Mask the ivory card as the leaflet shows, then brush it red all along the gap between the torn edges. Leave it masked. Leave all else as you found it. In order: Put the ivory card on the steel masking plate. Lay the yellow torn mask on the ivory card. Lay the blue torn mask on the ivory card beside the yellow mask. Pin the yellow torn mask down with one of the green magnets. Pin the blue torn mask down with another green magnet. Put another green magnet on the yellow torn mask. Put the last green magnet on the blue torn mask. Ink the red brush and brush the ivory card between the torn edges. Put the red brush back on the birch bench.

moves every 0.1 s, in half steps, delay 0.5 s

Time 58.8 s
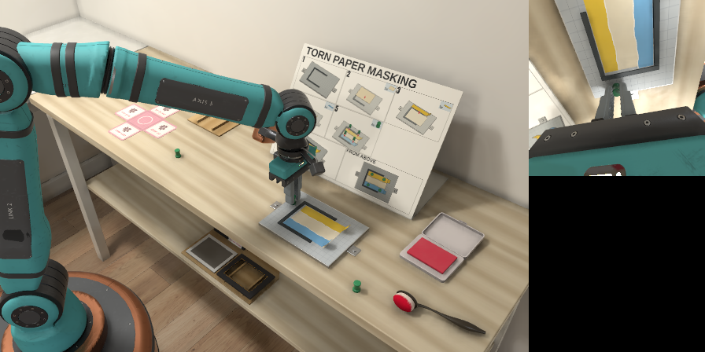C538 R514693475500600500434499425012

hold
R497498500
R497498500
hold
R497500500500500500519
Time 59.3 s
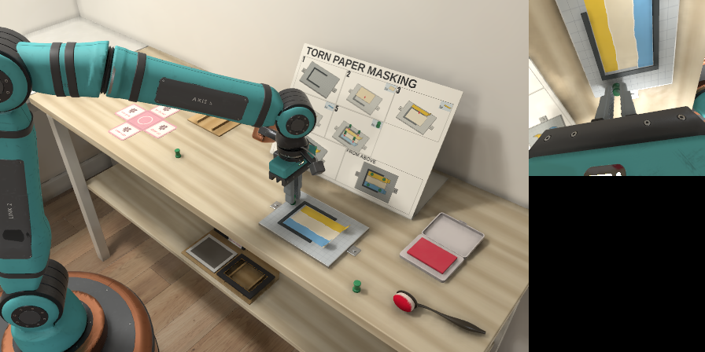C538 R514693475500600500434500425013

hold
hold
hold
hold
hold
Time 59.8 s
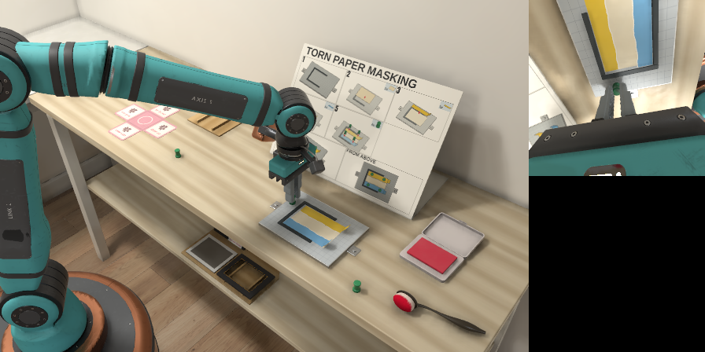C538 R514692475500600500434500425012

R508504491
R519510480
R529510467
R530504460
R523498450
R516498446500500500468
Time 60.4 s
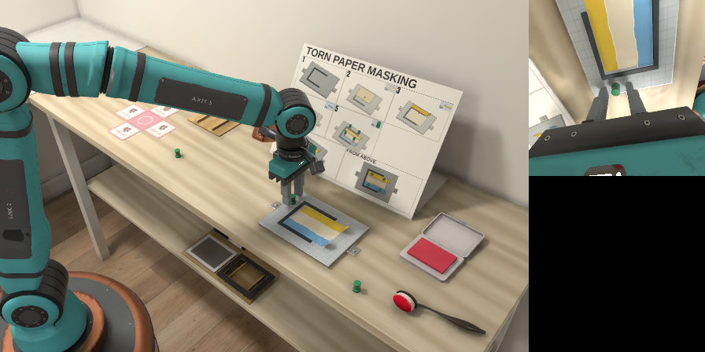C538 R514693474500600500434500425032

R504498449
R498498462
R494500478
R496502490
R497506497
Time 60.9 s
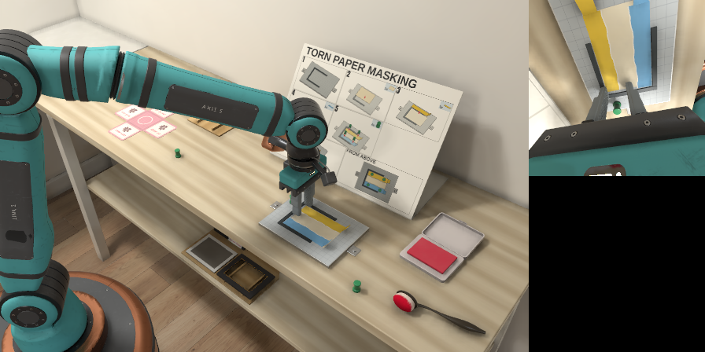C538 R519695466500600500434500425032

hold
R497504500
R497502500
R496502502
R494502503
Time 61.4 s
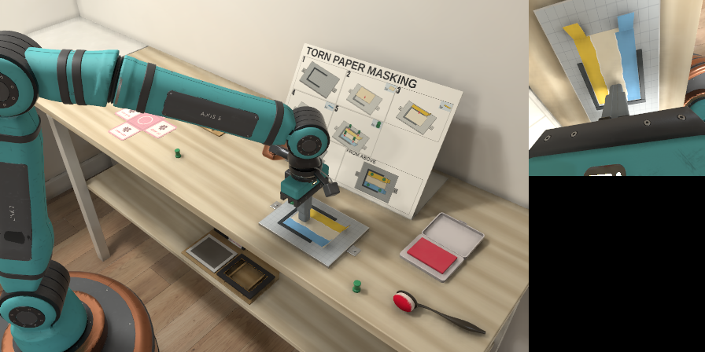C538 R520695460500600500434500425000

R493502504
R492502506
R492502506
R492502506
hold
hold
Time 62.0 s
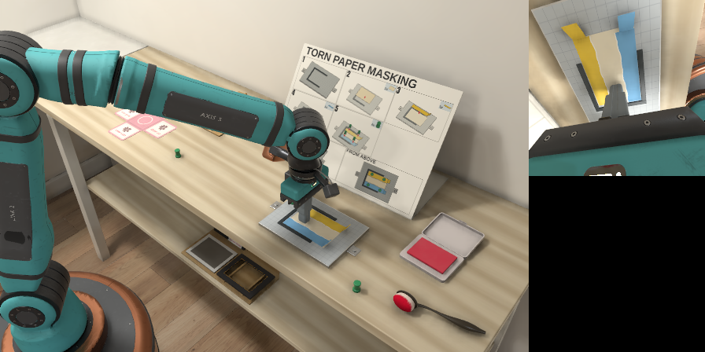C538 R520696460500600500434500425000

R496500502
R496496502
R496490504
R499486507
R499486507
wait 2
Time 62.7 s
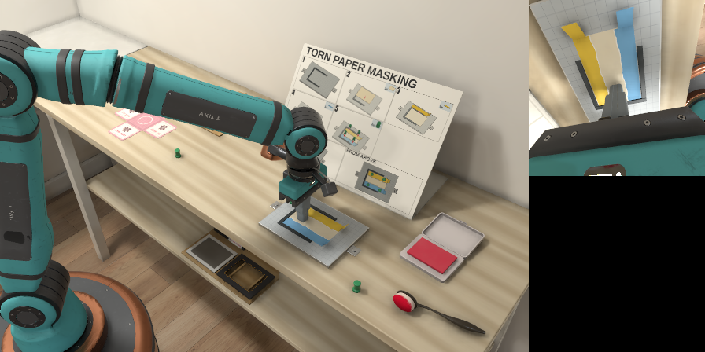C538 R519696461500600500434500425000

hold
R502498513500500500531
R503498525
R504498537
R500498541
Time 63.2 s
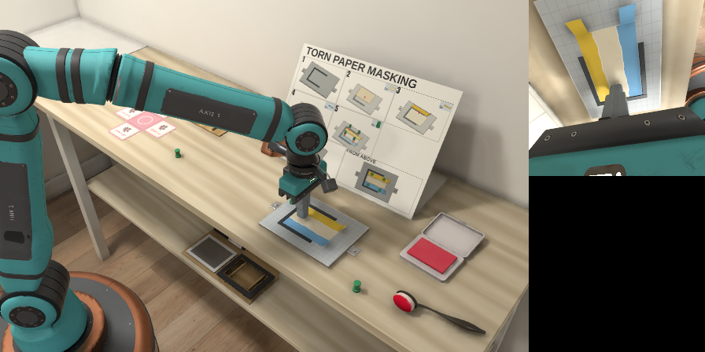C538 R519694462500600500434500425000

R491498536
R482498530
R472496526
R468496528
R472496523
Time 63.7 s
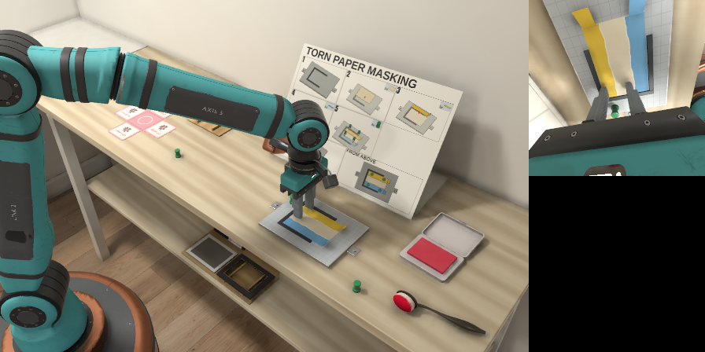C538 R520695466499600500434499425031

R481498517
R489498509
hold
hold
hold
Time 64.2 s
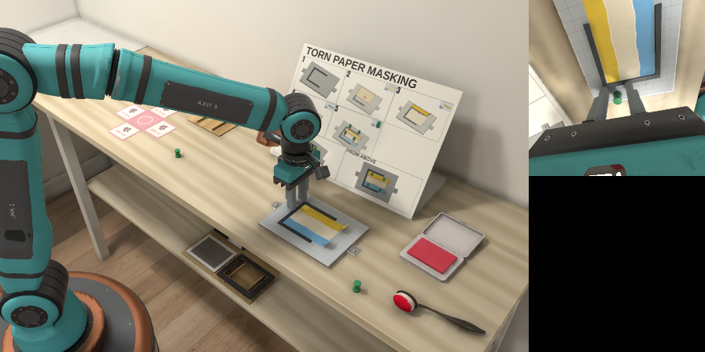C538 R515695473500600500434500425031

R497496500500500500469
hold
hold
hold
hold
R497498500500500500500
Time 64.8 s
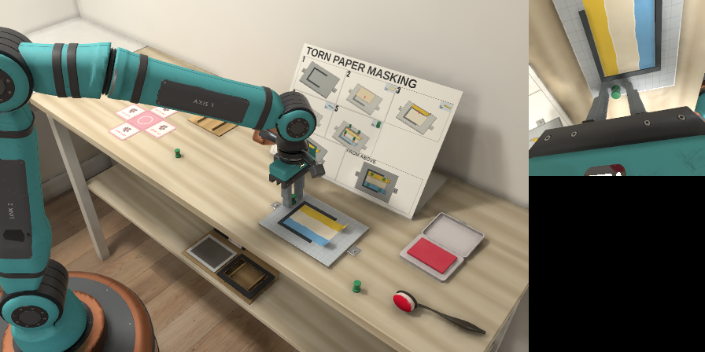C538 R514695475499600500434500425031

hold
hold
hold
hold
R497498500
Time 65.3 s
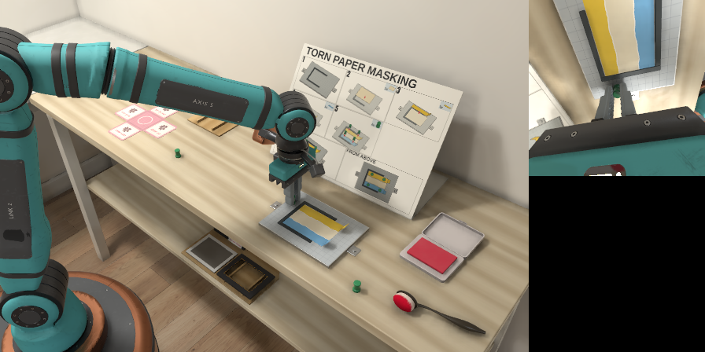C538 R514694475499600500434500425012

hold
hold
R497500500
R499500501
R499500501
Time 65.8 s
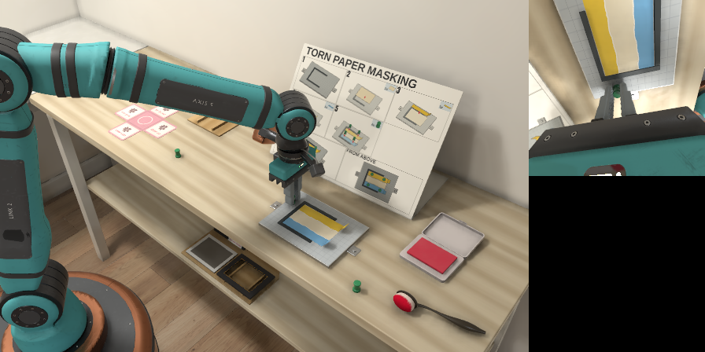C538 R514694475499600500434499425011

hold
hold
hold
R499498501
hold
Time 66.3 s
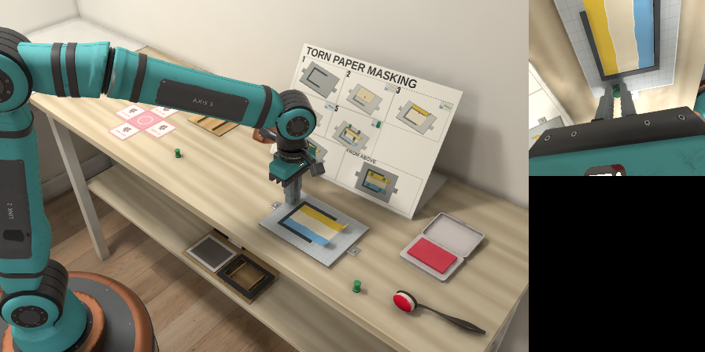C538 R514694475499600500434500425012

R499498501
hold
hold
R497498500
hold
hold
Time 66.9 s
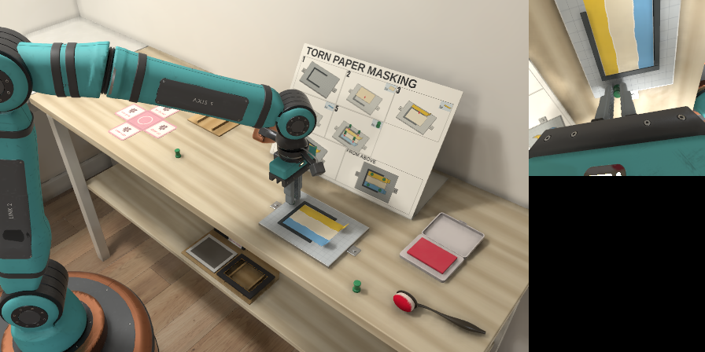C538 R514693475500600500434500425012

hold
hold
hold
hold
R497498500
hold
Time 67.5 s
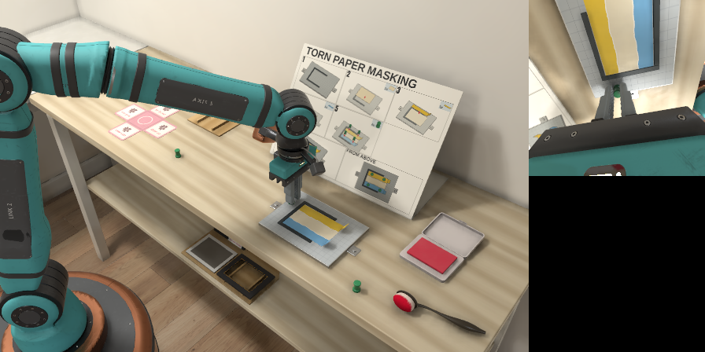C538 R514693474500600500434500425012

hold
R497498500
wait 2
R499498501
R499498501
hold
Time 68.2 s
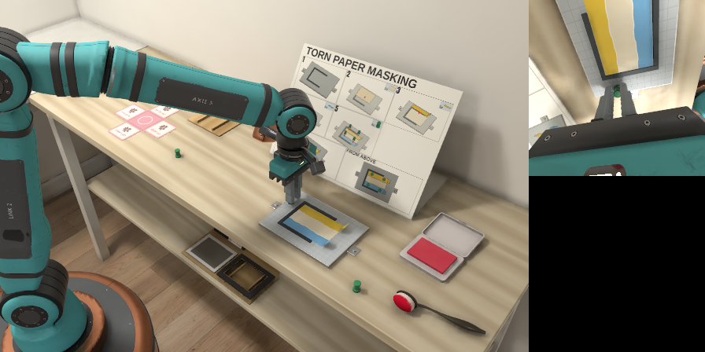C538 R514693474499600500434499425011

hold
hold
R499498501
hold
hold
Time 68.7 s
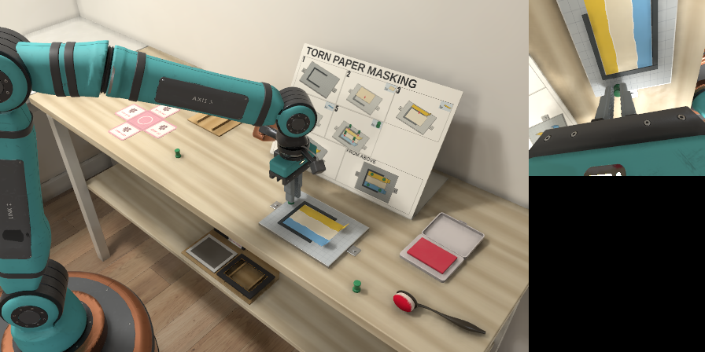C538 R514692474499600500434500425012

R497498500
R499498501
hold
hold
R499506501500500500500
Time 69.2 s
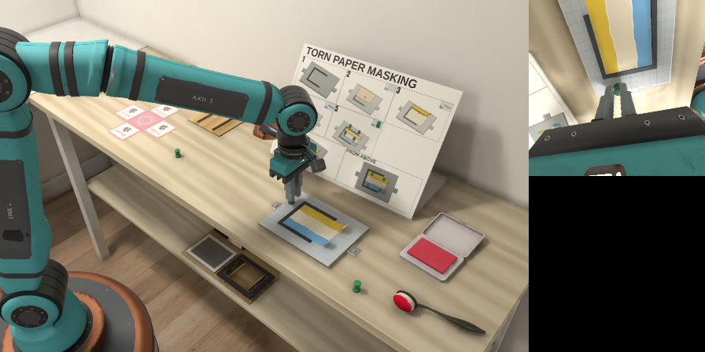C538 R514691474499600500434500425012

hold
hold
R497492500
R497482500
R497476500
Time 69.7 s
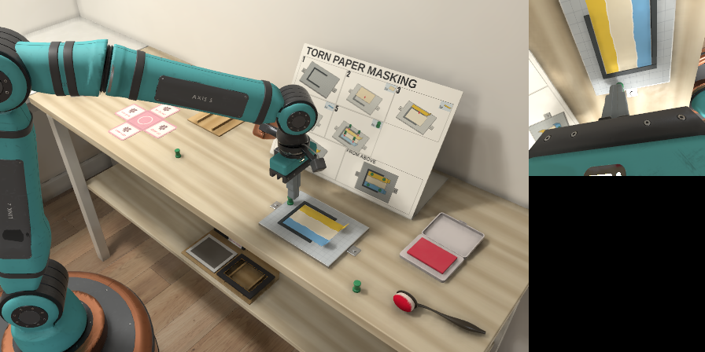C538 R514691474499600500434500425000

R497476500500500500530
hold
hold
hold
hold
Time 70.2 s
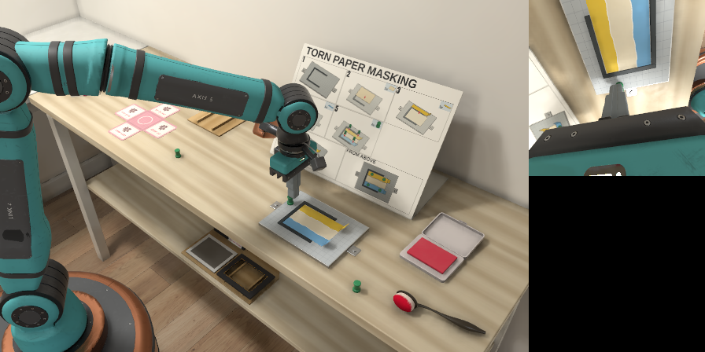C538 R514689474499600500434499425000

hold
R492502500500500497500
R486510500500500497496
R486522500
R492530500
R497532500
R497526500
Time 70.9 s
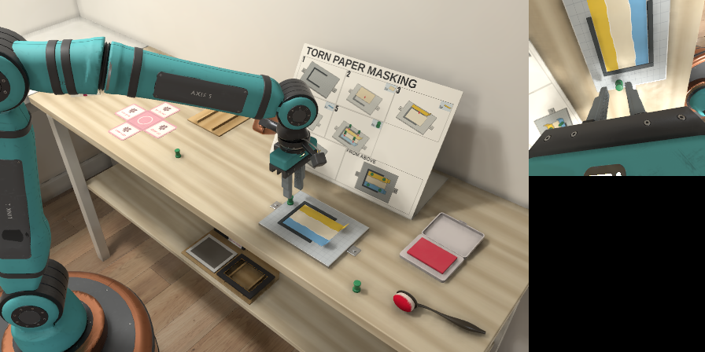C538 R514687474499600500434499425030

R497514500
hold
hold
R497498500500500500496
hold
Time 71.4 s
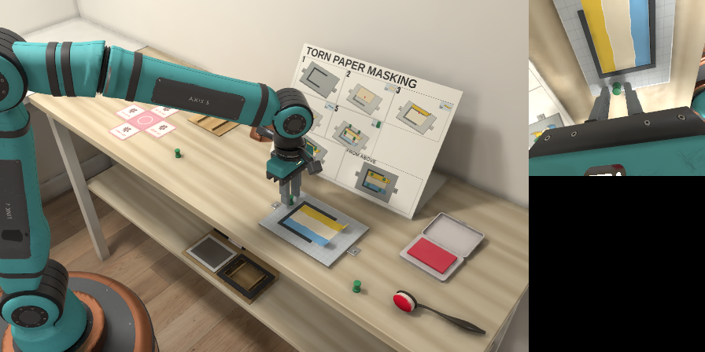C538 R512694474500600500434500425026

R497498500500500500496
hold
R497496500499500499496
hold
R497496500500500500496
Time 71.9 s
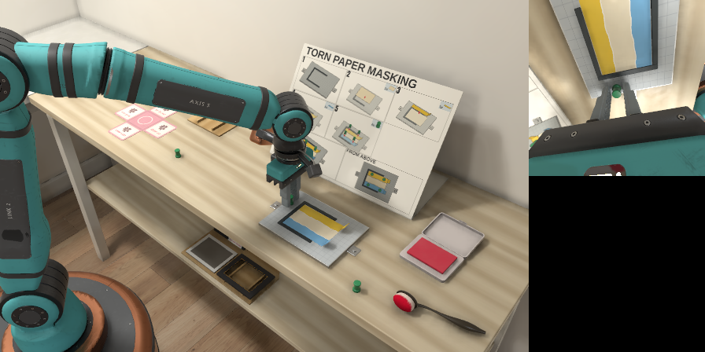C538 R512695474500600500434500425022

hold
hold
R497498500501500499497
hold
R496498502500498497500
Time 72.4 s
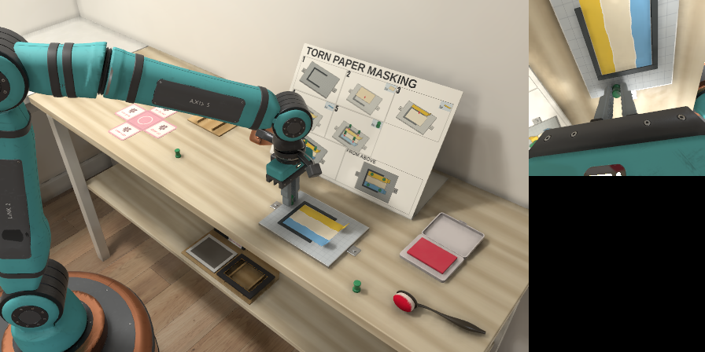C538 R512695474500600499434500425013

hold
R493500502500498497506
hold
hold
R494500500
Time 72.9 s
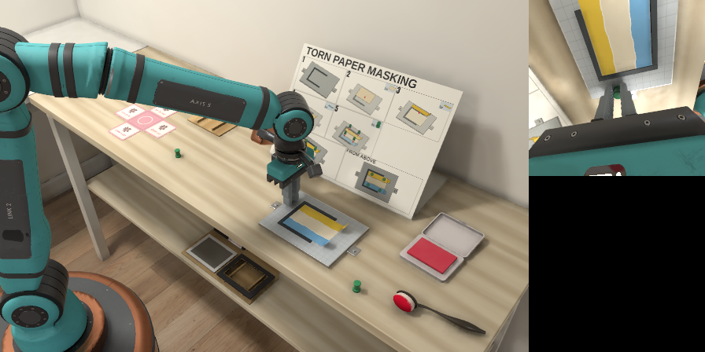C538 R513694474499600500433499426013

hold
hold
hold
hold
R493502499501498499506
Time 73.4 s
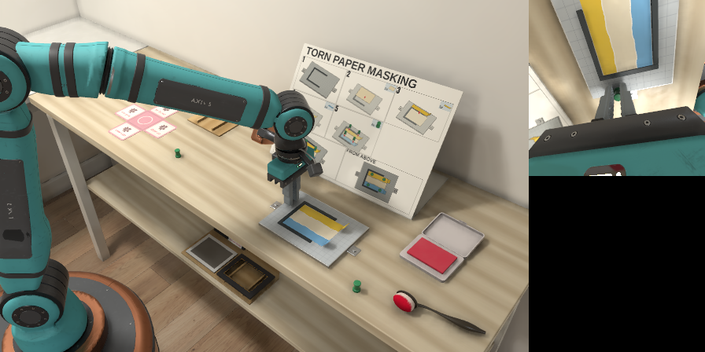C538 R513694474500600499433499426013

R491500497501498501506
R497498500500500500506
R500498500500500500506
R499496501500500500506
R497496500500500500506
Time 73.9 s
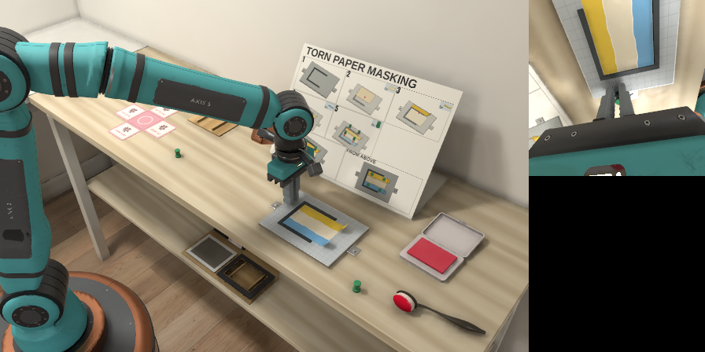C538 R512694474501600500434500425008

R497494500500500500490
R497490500
R497484500
R499480501
R499478501
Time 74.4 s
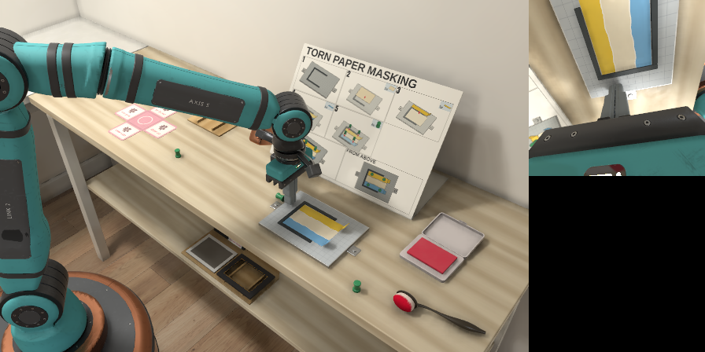C538 R512694474500600500434500425000

R499478501
R497484500
hold
hold
hold
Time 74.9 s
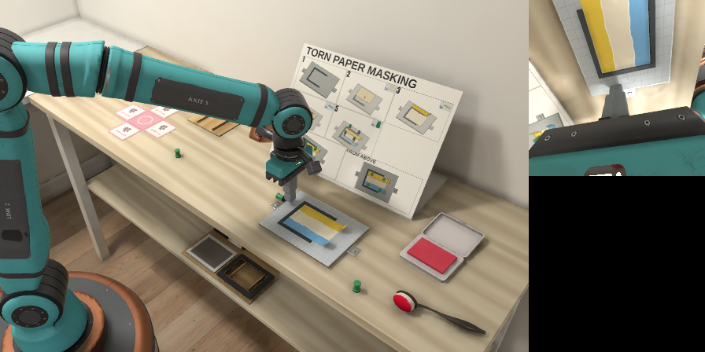C538 R512692474500600500434500425000

R486494512500500500536
R475494520
R475492520
hold
hold
hold
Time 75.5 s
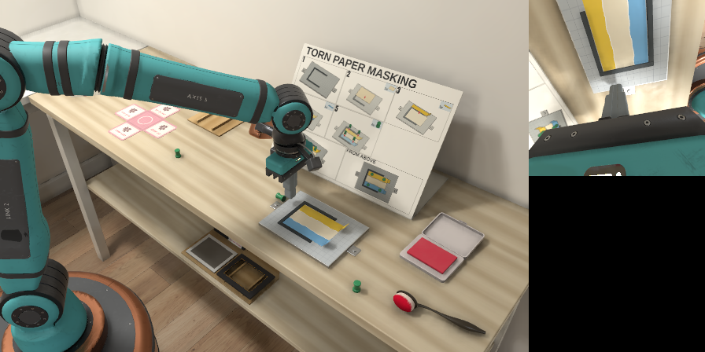C538 R512690474500600500434500425000

hold
hold
hold
R494500506493502490492
R490502510484502482500
R483502515475504474500
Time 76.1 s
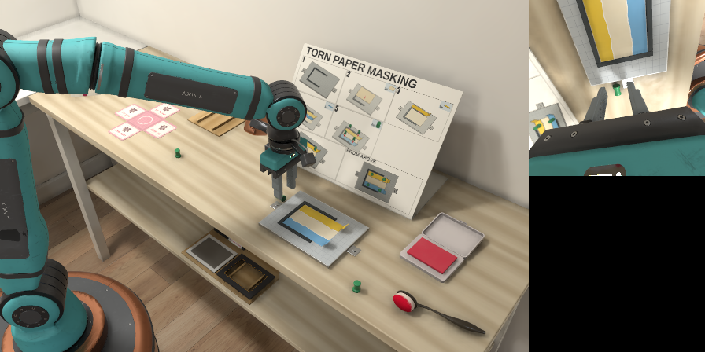C538 R509690477500600500434500425036

R483500515472504471500
R482500516472504468500
R483500517471504467500
R483502517471504467500
R486502514471504470496
R494512506480502478500
R503524497488500486500
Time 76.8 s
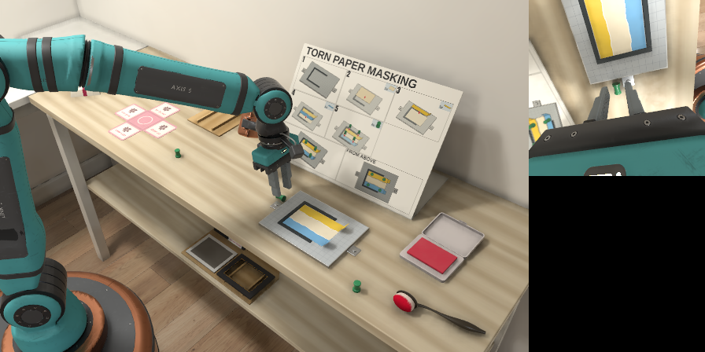C538 R507690479513598488432499426028

R507530490
R507526490
R504514493
hold
hold
